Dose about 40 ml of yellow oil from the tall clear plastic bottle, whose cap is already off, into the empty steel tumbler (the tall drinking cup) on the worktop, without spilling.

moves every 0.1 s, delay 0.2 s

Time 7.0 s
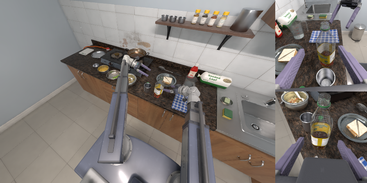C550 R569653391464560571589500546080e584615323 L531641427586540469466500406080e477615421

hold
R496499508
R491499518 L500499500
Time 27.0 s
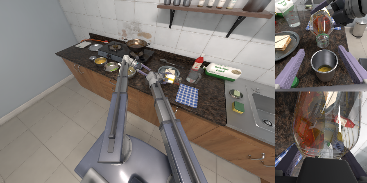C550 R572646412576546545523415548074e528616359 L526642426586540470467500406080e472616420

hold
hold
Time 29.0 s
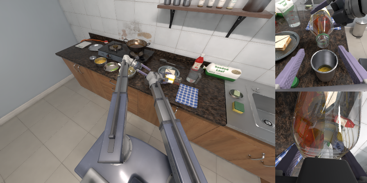C550 R572646412576546545523415548074e528616359 L526642426586540470467500406080e472616420

hold
R501498501504498501500
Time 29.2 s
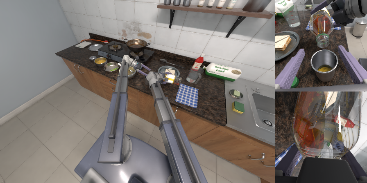C550 R572646412576546545523415548074e528616359 L526642426586540470467500406080e472616420

R501497502507496503500
R500496503510494505500
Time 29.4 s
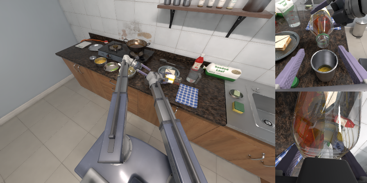C550 R572646412576546545523415548074e528616359 L526642426586540470467500406080e472616420

R497495504513492507500
R493494503514491509500
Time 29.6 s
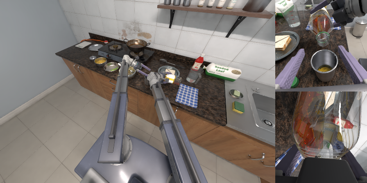C550 R572645413574546549524414544074e529616357 L526642426586540470467500406080e472616420

R489494500514491510500
R486494499513491510500
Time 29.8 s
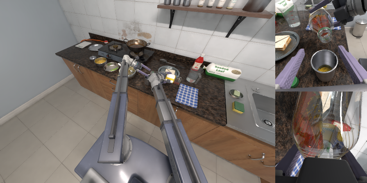C550 R571645414568545558526411538074e531616353 L526642426586540470467500406080e472616420

R484495498511491511500
R483496497510491512500
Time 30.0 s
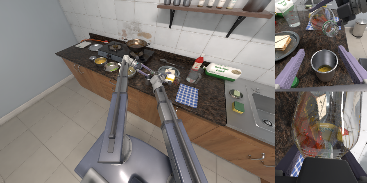C550 R569644414561543567531410530074e533616348 L526642426586540470467500406080e472616420

R483495496510492513500
R484495496509493514500
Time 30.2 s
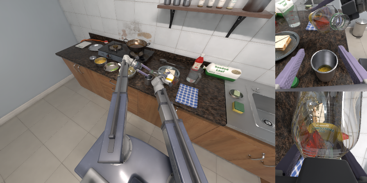C550 R565643414552542574537410525074e535616343 L526642426586540470467500406080e472616420

R485496497508493515500
R486497497507492515500
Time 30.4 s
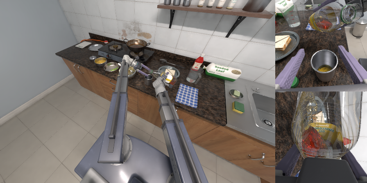C550 R561642414543541580544413521074e537616338 L526642426586540470467500406080e472616420

R488497497506493515500
R489498496505494516500
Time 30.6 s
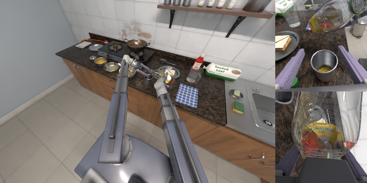C550 R558642413534541585553417518074e539616335 L526642426586540470467500406080e472616420

R489499496504494517500
R490500496502494517500
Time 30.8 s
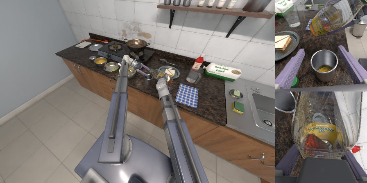C550 R555642413525540588561423518074e541616332 L526642426586540470467500406080e472616420

R492501496501495517500
R493502497500495517500
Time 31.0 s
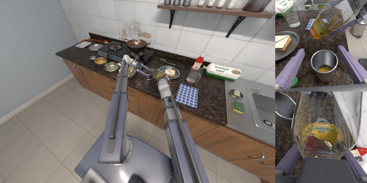C550 R553642412515540590570431519074e544616331 L526642426586540470467500406080e472616420

R494502498498495518500
R497504500497495518500
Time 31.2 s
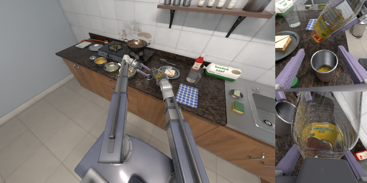C550 R551642412507541591578441521074e546616330 L526642426586540470467500406080e472616420

R500506502495495517500
R501509503492495515500
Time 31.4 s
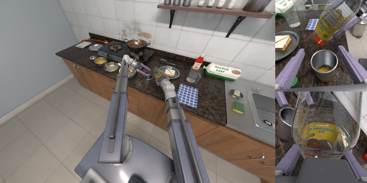C550 R549643411497543590584452525074e550616330 L526642426586540470467500406080e472616420

R503511503490495514500
R504513503489495514500
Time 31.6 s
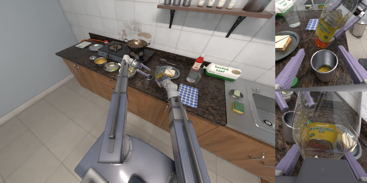C550 R549645412488545588588464530074e554616331 L526642426586540470467500406080e472616420

R505513503488494512500
R505512503489495509500
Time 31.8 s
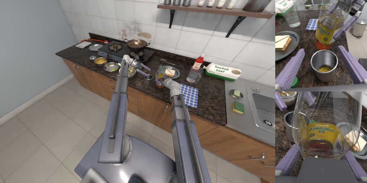C550 R550647413480550585590476535074e559616335 L526642426586540470467500406080e472616420

R505509502491496507500
R503506500494498505500
